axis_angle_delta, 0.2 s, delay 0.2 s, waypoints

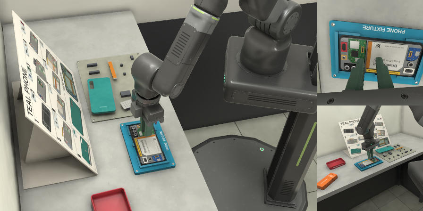R 387 320 49, 0 0 -100, -58 82 0, 18. Camera 285 1229 1060, 6 -71 -71, -99 -14 6

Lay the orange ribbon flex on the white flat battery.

position: 5.2 -9.0 -0.1; rotation: 0.00 0.00 1.00 24.0
